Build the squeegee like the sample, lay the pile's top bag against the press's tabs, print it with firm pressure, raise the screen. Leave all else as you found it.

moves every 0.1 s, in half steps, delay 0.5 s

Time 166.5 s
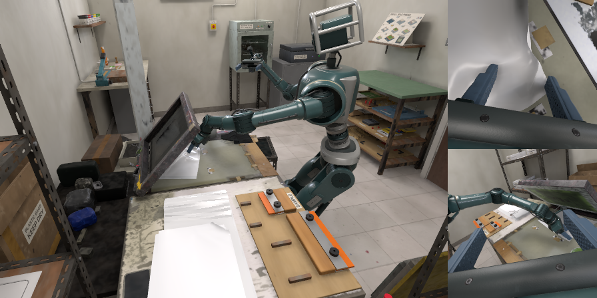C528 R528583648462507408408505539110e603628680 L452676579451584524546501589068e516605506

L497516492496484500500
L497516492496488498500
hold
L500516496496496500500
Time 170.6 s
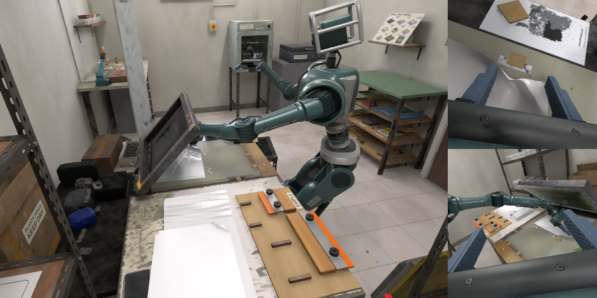C528 R528583648462507408408505539110e603628680 L446671584474569567594501535068e519614504

hold
L500516498
hold
hold
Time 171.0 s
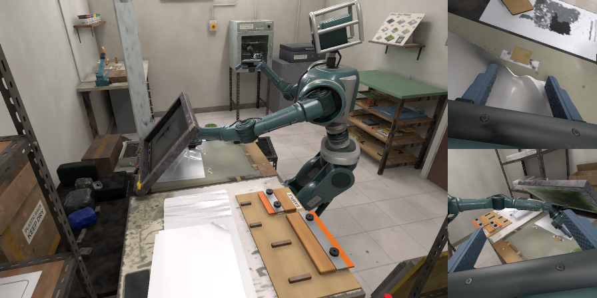C528 R528583648462507408408505539110e603628680 L446675584474569568594501535068e520616507

L508516501496500502516
L514516504
hold
L506516499
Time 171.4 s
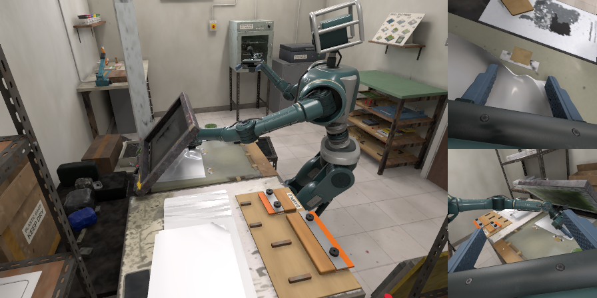C528 R528583648462507408408505539110e603628680 L446675584474568568594501535068e520616507

hold
hold
hold
hold
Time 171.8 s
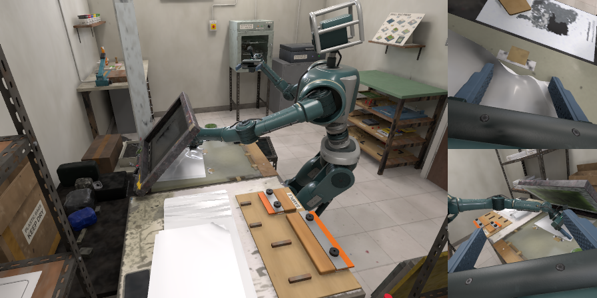C528 R528583648462507408408505539110e603628680 L447675585473568568593501535084e520616505

L500516498496502496500
L500516498499502490500
L502516498
hold
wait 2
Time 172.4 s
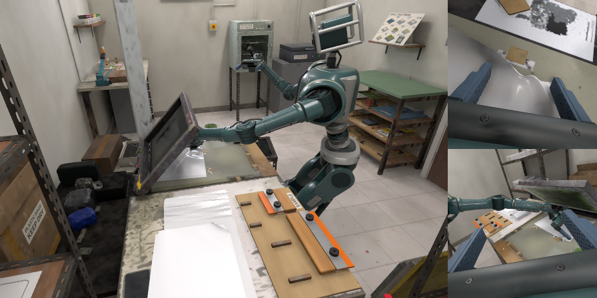C528 R528583648462507408408505539110e603628680 L447675585475568569594499535084e520616506

L497516494499500494514
L491516491499500492500
L495516493
hold
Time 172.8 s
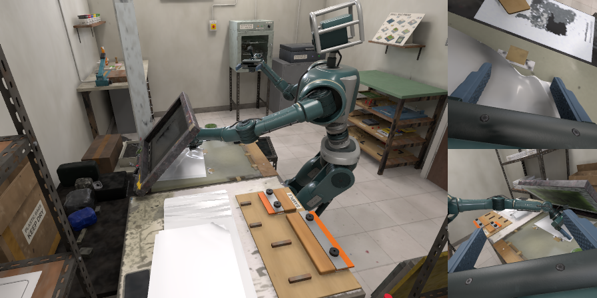C528 R528583648462507408408505539110e603628680 L447675585476568569594498535084e520617507

hold
hold
hold
hold
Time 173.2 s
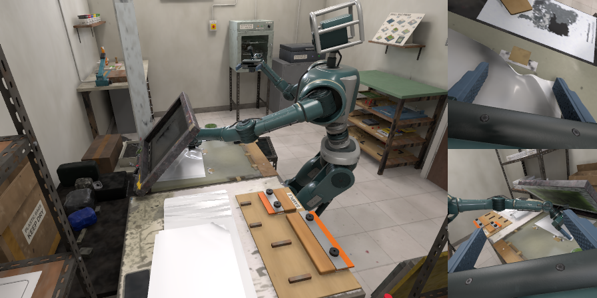C528 R528583648462507408408505539110e603628680 L445675584476568569594497535098e520617509

L502494496498500498500
L502476496496500500500
L500474500
L502488500500500500500
hold
L500500500
L500500502500500500470
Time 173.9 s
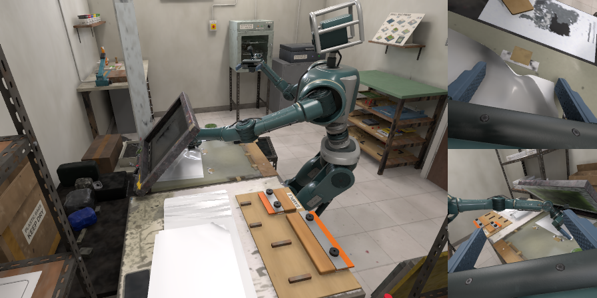C528 R528583648462507408408505539110e603628680 L446673584476569568594498535098e519615507

L495498506500506500500
L493498509500510502500
L497502508
L500506502498502500500
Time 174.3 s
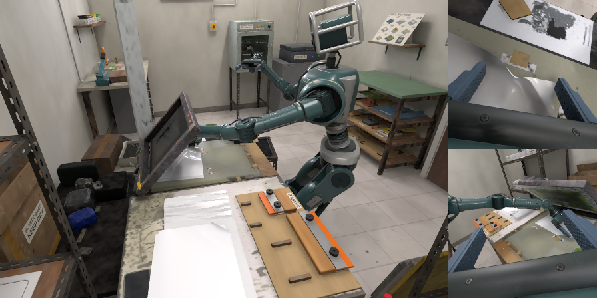C528 R528583648462507408408505539110e603628680 L446672584476569568594498535098e519614506

L498514498
L500522500
L502528500
L500528500
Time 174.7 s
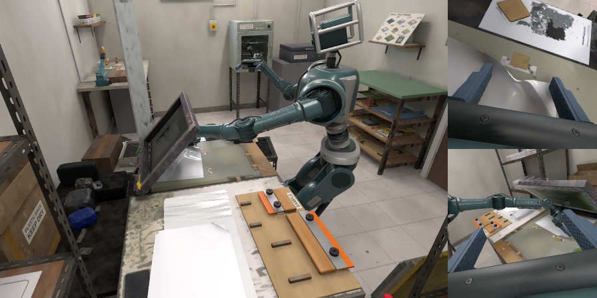C528 R528583648462507408408505539110e603628680 L445671586479569569595499530068e519614510

L500522498
hold
hold
hold
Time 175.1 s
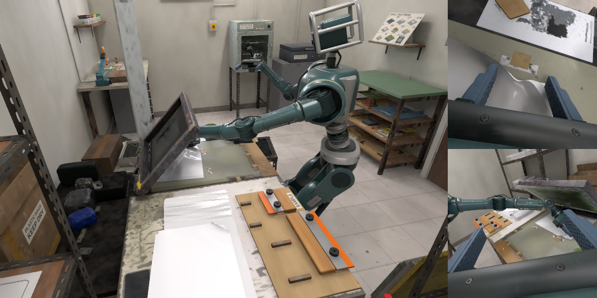C528 R528583648462507408408505539110e603628680 L445675585479570569595499530068e520616513

L511522495496500500520
L519522492
L517522492
hold
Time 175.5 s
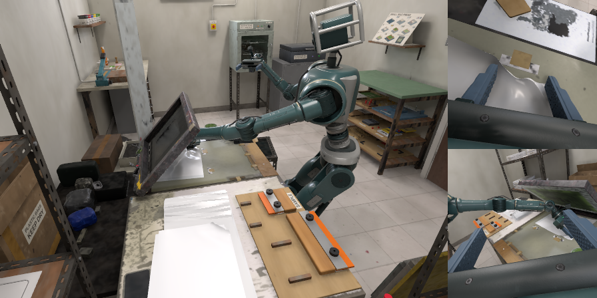C528 R528583648462507408408505539110e603628680 L445675586479568570595499530068e520617514

hold
L504522496496502500500
hold
hold
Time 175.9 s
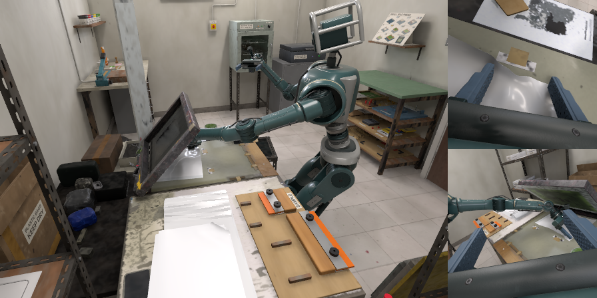C528 R528583648462507408408505539110e603628680 L447675585478568570595499531087e520617509

hold
hold
L504522496494500499503
L504522498494494499500
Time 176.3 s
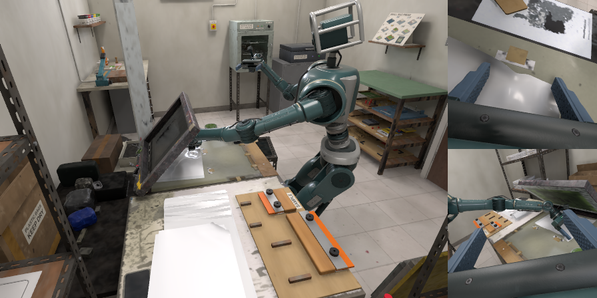C528 R528583648462507408408505539110e603628680 L447675585479568570595499530088e520617509

L504520500496486500500
L502520502496484500500
L502520502496484500500
hold
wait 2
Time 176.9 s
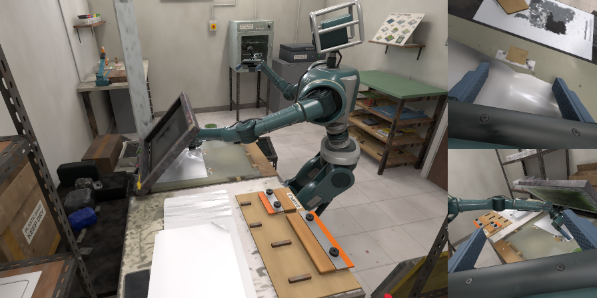C528 R528583648462507408408505539110e603628680 L447675585474568568593499537090e520617507

hold
hold
hold
hold
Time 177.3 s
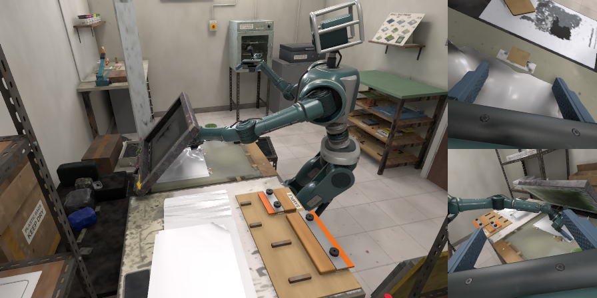C528 R528583648462507408408505539110e603628680 L447675586470568567591499542090e520616505

L502518498
L502504498
L504488500
L512466503498498500500
L522448502500496500500
L533450496500490500500
L540456488500480500500
L546462483500476500500
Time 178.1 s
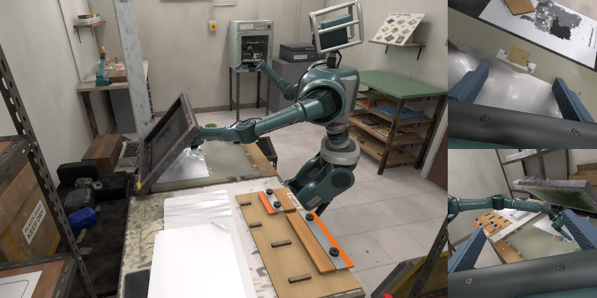C528 R528583648462507408408505539110e603628680 L447675586471569566591499542091e519615504

L546468481502476498500e505464454
L544470481502474498500e513500453
L540468480502472498500e514518461
L546456471500466500500e517510458
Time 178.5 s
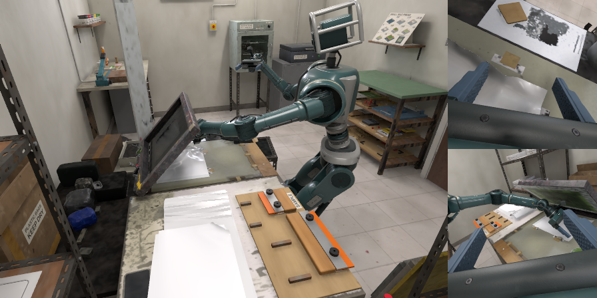C528 R528583648462507408408505539110e603628680 L453666585466570563588499548091e517603494

L558438454500456500500e517494454
L559422440502452500500e517482454
L550414431502456500500e517474458
L539412426500460500500e517466460
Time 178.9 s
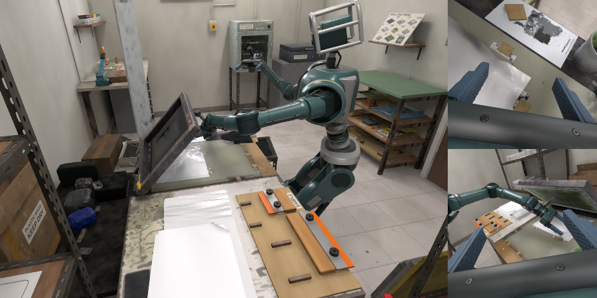C528 R528583648462507408408505539110e603628680 L464657580453569554575499566091e520600484

L531410423500464500500e519460460
L525408420500468498500e520456462
L523410420498468498500e522458462
L523410422498470498500
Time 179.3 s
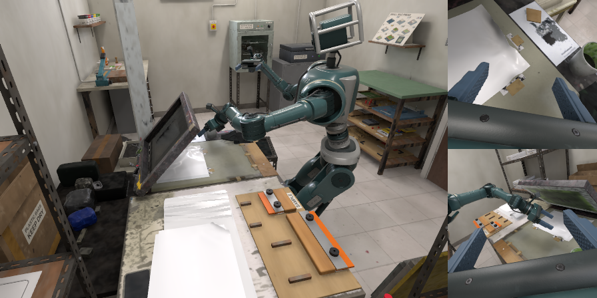C528 R528583648462507408408505539110e603628680 L474643569438568539553499585091e524597474

L524414426500470498500
L522426434500474500500e521466478
L516444451498480500500e516466482
L510466469498488498500
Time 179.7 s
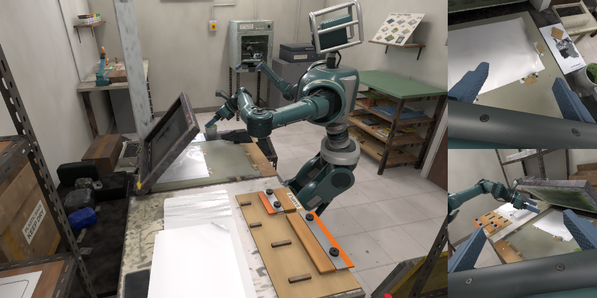C528 R528583648462507408408505539110e603628680 L481623552430568521528499596091e528588465

L503486488
hold
L500500500
hold
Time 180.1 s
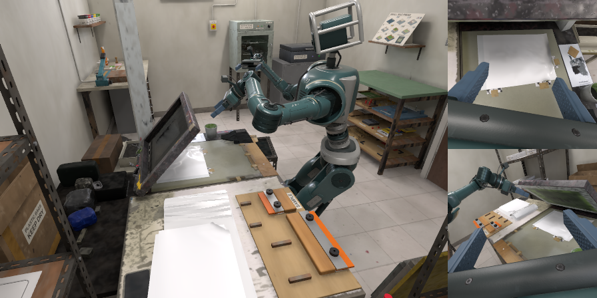C528 R528583648462507408408505539110e603628680 L486604536426568505507500600091e533581460

L500492486501496494469
L496476463502492484500
L489460434503488474500
L486450410504486464500
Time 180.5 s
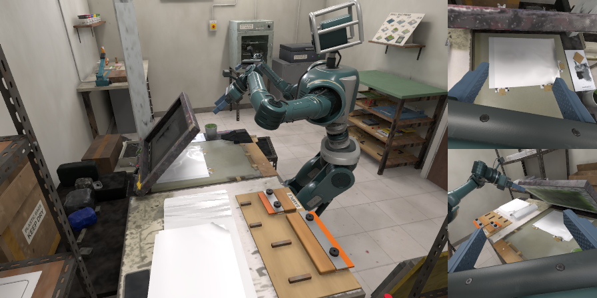C528 R528583648462507408408505539110e603628680 L487602535427568504505500600091e533580460

L473450398504484460500
L456462394502484462500
L441478395502484466500
L429490397502486468500
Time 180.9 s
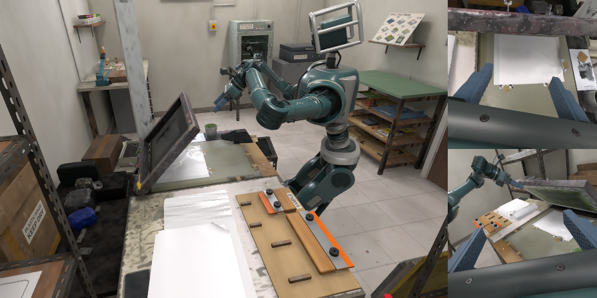C528 R528583648462507408408505539110e603628680 L486598527435576500499499600071e536579457

L426504405501488472500
L431522418500490478500e481488524
L444546439498492484500
L460568465
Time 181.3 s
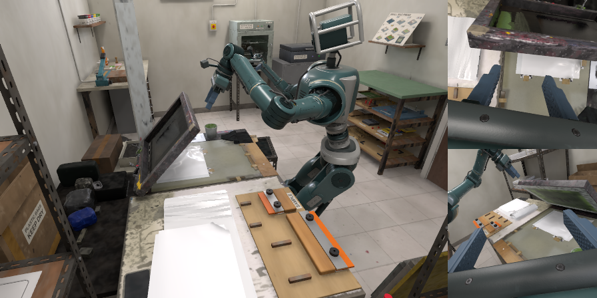C528 R528583648462507408408505539110e603628680 L477589504460592497487497599060e538577455

L471578487498498500500
L481574494
L486562496
L488552497
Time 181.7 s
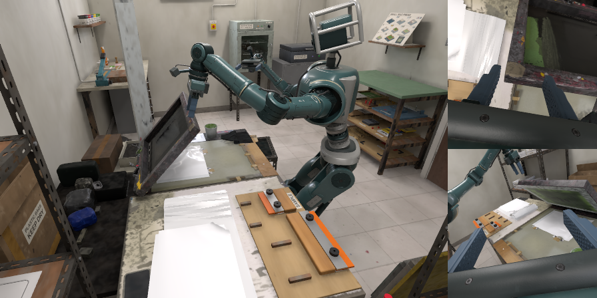C528 R528583648462507408408505539110e603629680 L462595486479598496479499598060e534575460

L492536499
hold
hold
L500500500
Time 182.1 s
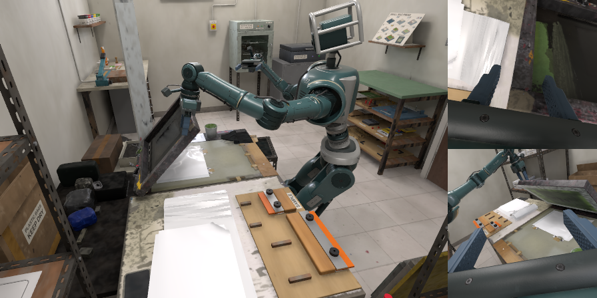C528 R528583648462507408408505539110e603628680 L458610484479598496478499598060e534581458

hold
L500500500500500498460
L500500500500500498460
L500500502500500500460
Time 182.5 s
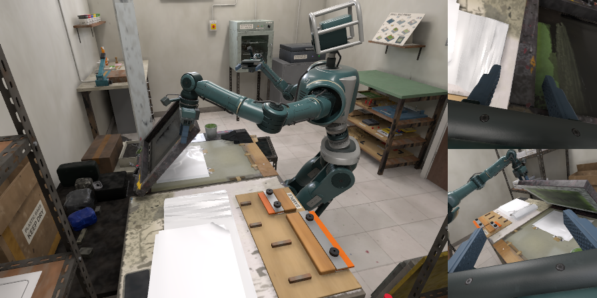C528 R528583648462507408408505539110e603628680 L457614484478598496478499598060e535582458

L500500500500500500460
L500500500500500500463
hold
L512510497500500504500
L530528501499500508500
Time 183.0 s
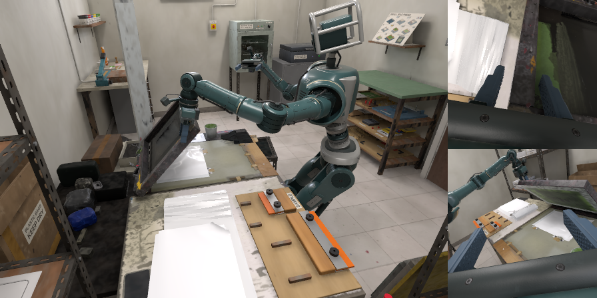C528 R528583648462507408408505539110e603628680 L457614484479598496478499598037e534582458

L548546505499500512500
L555560508499500512500
L557568508499502510500
L555572508499502510500
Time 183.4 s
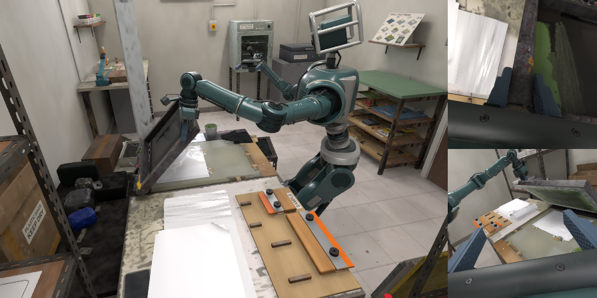C528 R528583648462507408408505539110e603628680 L457614485478598495478500598031e535583457

L551576508499500510500
L547578507499502510500
L542582507499502510500
L538584506499502510500
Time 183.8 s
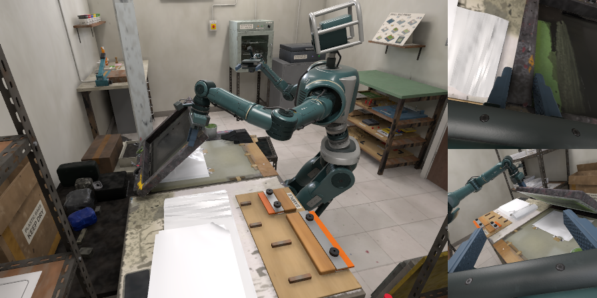C528 R528583648462507408408505539110e603628680 L468625487466594492478501598031e546587447

L534588504501502510500
L528590503499502510500
L522586502499502510500
L518584502501502510500
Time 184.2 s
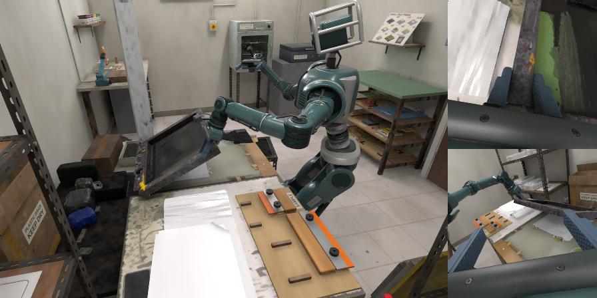C528 R528583648462507408408505539110e603628680 L477638489456589489478501598031e555590442

L512572501501502506500
L508554501502502502500
L506540501502502502500
L504538500502502502500
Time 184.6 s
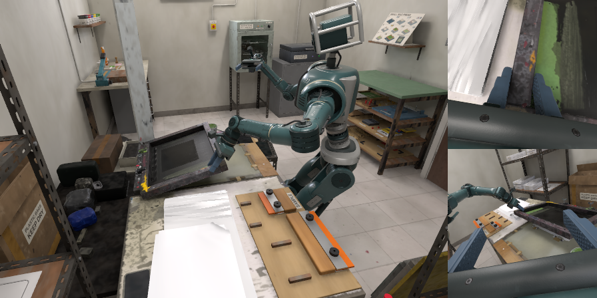C528 R528583648462507408408505539110e603628680 L484658490445582487478501597031e558593440

L504530500e491500505
L504520500502502496500
hold
hold
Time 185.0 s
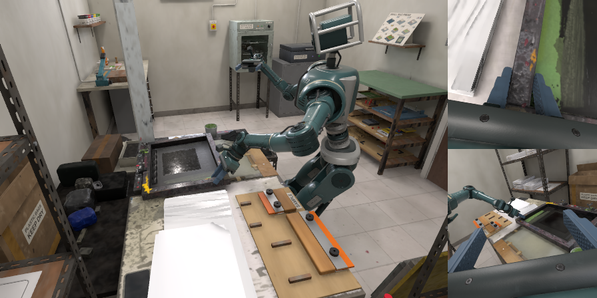C528 R528583648462507408408505539110e603628680 L485669490439578486477500597031e556596441

hold
L504516500503502494540
L502512500503502494540
L498502500502502498540
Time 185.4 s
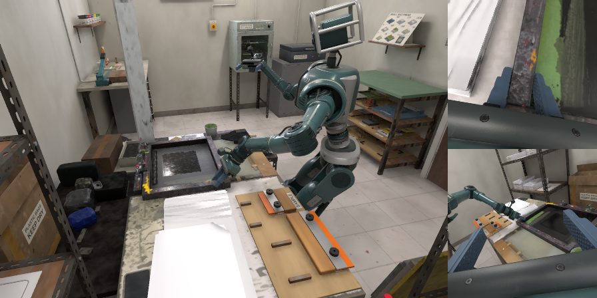C528 R528583648462507408408505539110e603628680 L485671490438577485477500597031e555595442

L504490502500502500540
L518474504500500500540
L534456504500502498540
L549444491500508498534
L559442472500514496500
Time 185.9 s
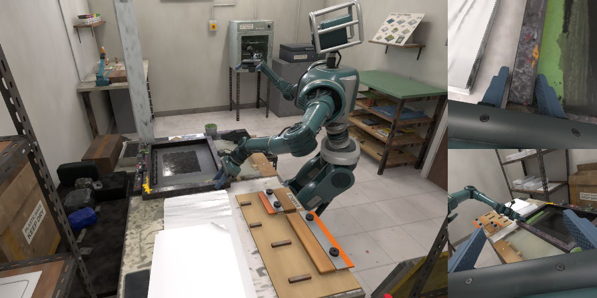C528 R528583648462507408408505539110e603628680 L486672490440579486478500598052e555595442

L568452447497526490500
L579466426494538483500e648454474
L584484417490546481500e648450491
L582500415486550482500
